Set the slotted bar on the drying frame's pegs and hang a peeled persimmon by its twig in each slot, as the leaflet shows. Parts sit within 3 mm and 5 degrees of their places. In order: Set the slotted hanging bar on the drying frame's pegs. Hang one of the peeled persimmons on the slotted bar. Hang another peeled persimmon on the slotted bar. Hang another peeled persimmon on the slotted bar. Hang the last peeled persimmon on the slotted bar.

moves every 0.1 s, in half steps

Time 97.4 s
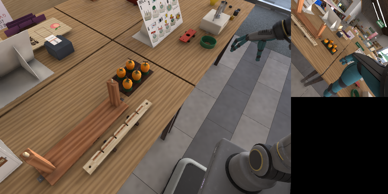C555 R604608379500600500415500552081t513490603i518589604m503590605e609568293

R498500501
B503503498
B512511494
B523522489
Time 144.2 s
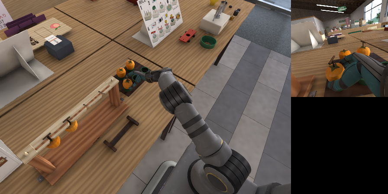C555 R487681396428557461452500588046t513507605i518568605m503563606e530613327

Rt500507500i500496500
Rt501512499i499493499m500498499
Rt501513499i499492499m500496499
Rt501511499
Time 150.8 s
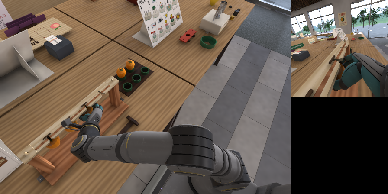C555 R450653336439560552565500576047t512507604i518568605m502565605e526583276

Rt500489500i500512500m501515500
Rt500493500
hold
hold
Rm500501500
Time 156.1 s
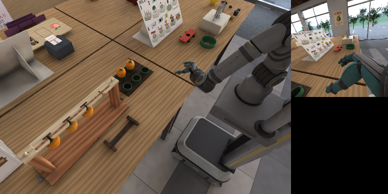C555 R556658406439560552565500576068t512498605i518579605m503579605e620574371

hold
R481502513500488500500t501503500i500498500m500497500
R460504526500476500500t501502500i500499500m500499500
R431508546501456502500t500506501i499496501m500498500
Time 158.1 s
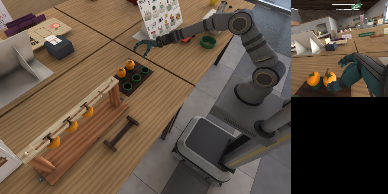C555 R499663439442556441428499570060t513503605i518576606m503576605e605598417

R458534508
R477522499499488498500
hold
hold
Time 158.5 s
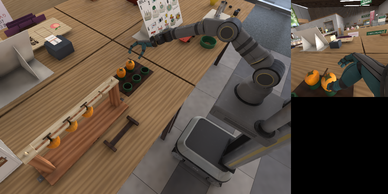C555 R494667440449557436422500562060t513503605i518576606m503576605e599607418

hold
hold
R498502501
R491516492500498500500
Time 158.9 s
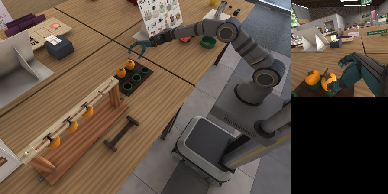C555 R494667440449557436422500562060t513503605i518576606m503576605e599608418

R484534482500496500500
R476550472500494500500
R475556468
R474556466
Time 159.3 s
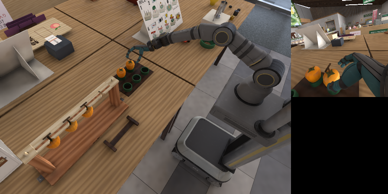C555 R490674436451557434420500560060t513503605i518576606m503576605e596613418

R477552470
R484536478
R492522488
hold
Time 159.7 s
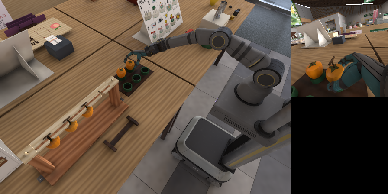C555 R488680433451557434420500560060t513503605i518576606m503576605e594618417

hold
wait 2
Rt500501500i500499500m500497500
Rt500503500i500497500m500495500
Rm500495500
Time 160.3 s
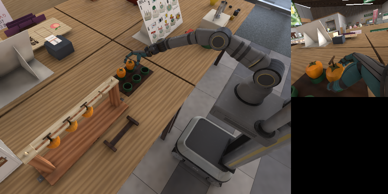C555 R488680432451557434420500560057t513504605i518575606m503573605e594618417

Rt500503500i500497500m500495500
Rt500503500i500497500m500495500
Rt500503500i500497500m500495500
Rt500503500i500496500m500495500
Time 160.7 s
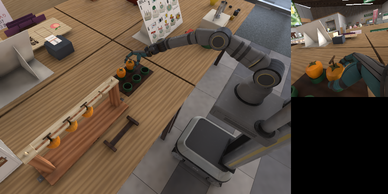C555 R488680432451557434420500560049t513508605i517571606m503567605e594618417

Rt500503500m500495500
Rt500503500i500496500m500495500
Rt500498500i500495500m500500499
Rm500501500
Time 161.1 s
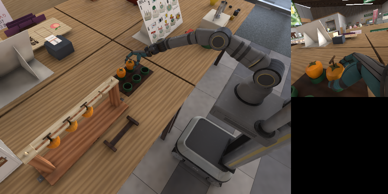C555 R488680432451557434420500560045t513508605i517567606m503564605e594618417

Rt500504500i500499500m500498500
Rt501510499i500498499m500496499
Rt501515499i500495499m500495499
Rt501512499
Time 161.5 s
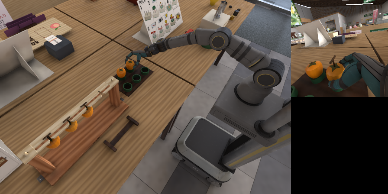C555 R488680432451557434420500560043t513509605i518566605m503563605e594618417

Rt500512499i500492499m500494499
Rm500493499
hold
hold
hold
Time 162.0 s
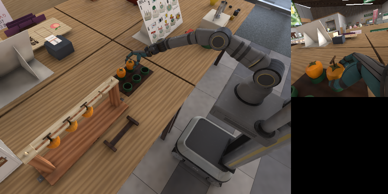C555 R488680432451557434420500560040t513510605i518564605m503562605e594618417

R502478499t501512498
R506458498
R526438483
R551432464
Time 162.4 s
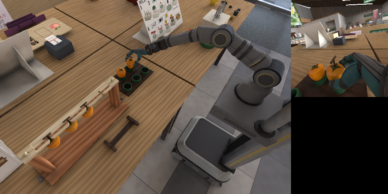C555 R489675431451557434420500560040t513510604i518564605m503562605e595614417

R583446441
R609464422e578384501
R625482408
R633490401
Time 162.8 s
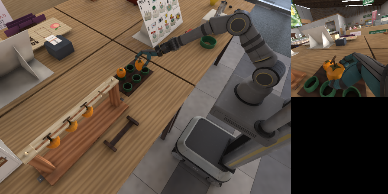C555 R504669421450557435420500561040t513510604i518564605m503562605e605597416

R635494400
R630494404
R614494418
R594494433
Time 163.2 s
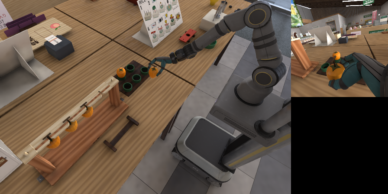C555 R522668407450557435420500560040t513510604i518564605m503562605e614585411

R561494456
R534496476500498500500
hold
hold
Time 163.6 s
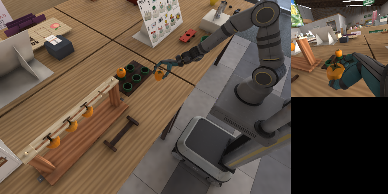C555 R528668403451557435420500560040t513510604i518564605m503562605e618581408

hold
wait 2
B499504500
B498510500
B496519500
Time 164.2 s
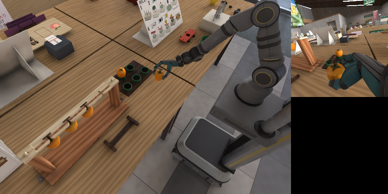C555 R527668401451557434420500560040t513510604i518564605m503562605e617581406

B495527500
B493535500
R499500498 B492542500
B490549500
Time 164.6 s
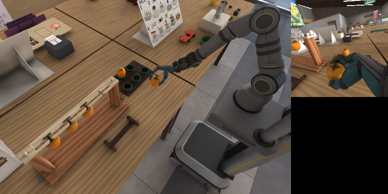C555 R522668391451557434420500560040t513510604i518564605m503562605e612581394

B489556500
B488561500
B487566500
B486570500
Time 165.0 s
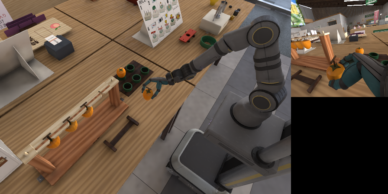C555 R511668367451557434420500560040t513510604i518564605m503562605e601581373

B485573500
B485575500
B485576500
B485577500
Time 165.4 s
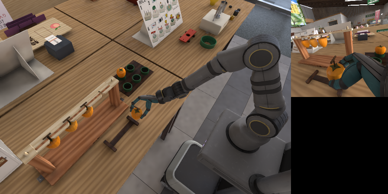C555 R498668340451557434420500560040t513510604i518564605m503562605e588581345

B485576500
B485575500
B486572500
B486569500
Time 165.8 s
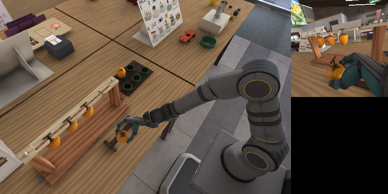C555 R485668312451557434420500560040t513510604i518564605m503562605e575581318

B487565500
B488560500
B490554500
B491548500
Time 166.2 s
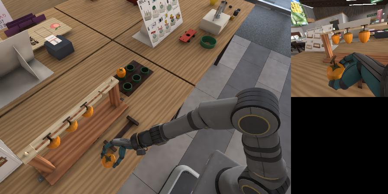C555 R474668290451558434420500560040t513510604i518564605m503562605e564581295

B492541500
B493534500
B494526500
B496518500
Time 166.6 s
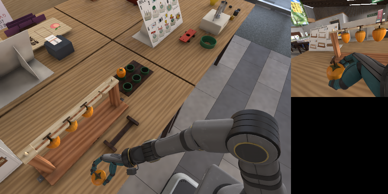C555 R468668277451558434420500560040t513510604i518564605m503562605e558581282

Ri499494499m501494498 B498509500
hold
hold
hold
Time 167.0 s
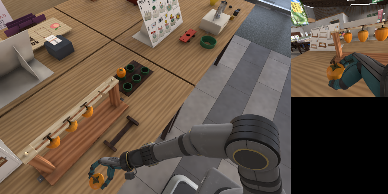C555 R467668275451557434420500560040t513510604i517564605m504561605e557581280

hold
R504494524500512500500
R506488551500528500500
R511480583500548500500
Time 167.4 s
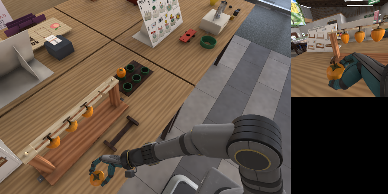C555 R467667279447557438424500565040t513510604i517564605m504561605e557580280

R513474601500566500500
R516470611500578500500
R517470613500584500500
R516470611500586500500
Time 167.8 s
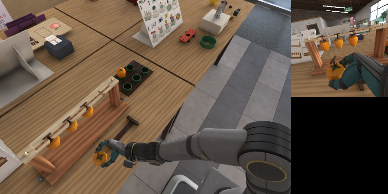C555 R468663295427557462453499588040t513510604i517564605m504561605e560577274

R515472609500588500500
R514472605500588500500
R513472603500590500500
R513474601499590498500
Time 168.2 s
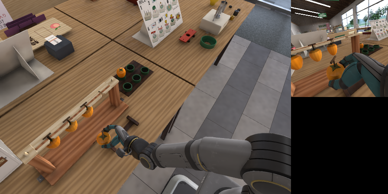C555 R470659312418557497496499600040t513510604i517564605m504561605e558575268

R513474603499590498500
R510474606497588499500
R509472609497588499500
R503472615497586499500
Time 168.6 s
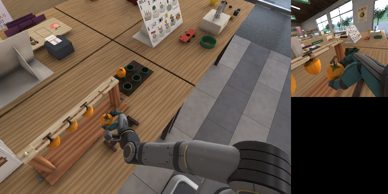C555 R472655329424557532539500592040t513510604i517564605m504561605e553578265

R496474615499580498500
R489480601499560498500
R484486579499538498500
R487492551
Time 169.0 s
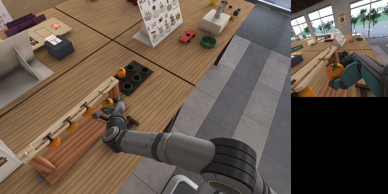C555 R470652344438558553565500576040t513510604i517564605m504561605e544585270

hold
hold
hold
hold
hold
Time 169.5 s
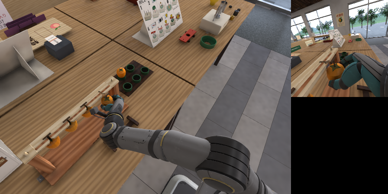C555 R470651347439558554567500575040t513510604i517564605m504561605e542587271

R489498510499498496500
R477500518499496490500t499512499i501495500
R465500527
R461500530
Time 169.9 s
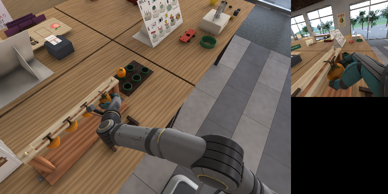C555 R467652349441560553566498575040t512510604i518564605m504561605e541589272

R465498527
R473500522
R484500514t502513499
R490502508
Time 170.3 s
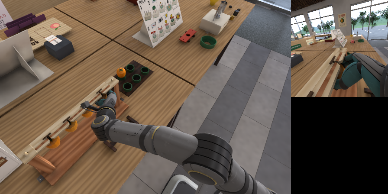C555 R462652352441561553565497576040t512510604i518564606m504562605e538593275

R497504503
R499506503
R501506502
hold
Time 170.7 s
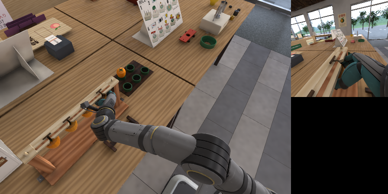C555 R462653352441561553565497576040t513510605i518564606m504562605e538594275

hold
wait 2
R502496499
R502494499
R502494499498502501500
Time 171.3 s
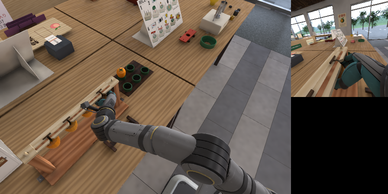C555 R462653352441561553565497576040t513510605i518564606m504562605e538594275

R503494497496502501500
R504498499
hold
R502502499
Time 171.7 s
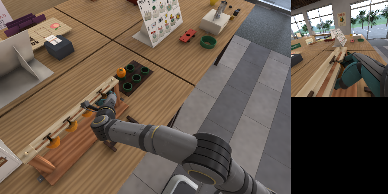C555 R462652352441561553566499575040t513510605i518564606m504562605e538593275

R500502500
R500502500
hold
hold
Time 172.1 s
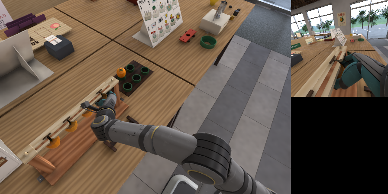C555 R462653352441561553566499575040t513510605i518564606m504562605e538594275

hold
Rt501506500i500497500m500497499
Rt500501500i500499500m500499500
Rt500499500i500501500m500501500
Rt500499500i500502500m500502500
